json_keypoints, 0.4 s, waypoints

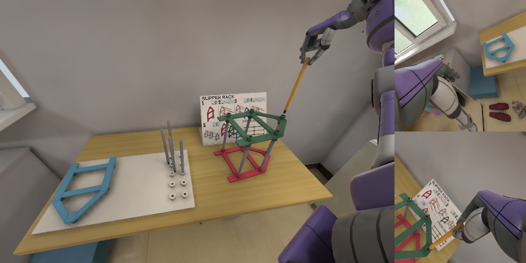R 374 -674 484, 4 0 -100, 100 -4 4, 1, tips 15 35 124, 16 58 125, 7 45 62, -10 43 56. L 295 456 366, 0 0 -100, -100 0 0, 96, tips 15 12 123, 21 -106 124, 4 -106 125, -13 -107 122. Base. Head -34 38. Camera 139 -48 591, 65 -44 -62, -56 -83 0
{"right": {"points": [368.7, -673.7, 603.6, 363.5, -673.8, 483.3, 384.7, -674.7, 484.2], "thumb": [15.4, 35.4, 124.3], "index": [16.0, 58.4, 125.2], "middle": [6.7, 45.1, 62.3], "ring": [-10.0, 43.2, 55.6]}, "left": {"points": [294.7, 456.3, 485.9, 237.0, 456.0, 365.7, 353.0, 455.9, 366.0], "thumb": [15.0, 12.0, 123.1], "index": [21.1, -105.7, 124.2], "middle": [4.0, -106.2, 125.3], "ring": [-12.6, -106.9, 121.5]}, "base": [0.0, 0.0, 0.000], "head": [-0.593, 0.663]}

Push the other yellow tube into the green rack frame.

{"right": {"points": [368.5, -672.4, 598.3, 363.8, -672.5, 478.0, 383.8, -673.3, 478.9], "thumb": [16.8, 45.8, 121.1], "index": [16.9, 48.3, 122.0], "middle": [6.6, 45.0, 62.2], "ring": [-9.9, 42.4, 56.1]}, "left": {"points": [295.1, 456.3, 485.8, 237.1, 456.3, 365.8, 353.1, 456.2, 365.8]}, "base": [0.0, -0.2, 0.000]}
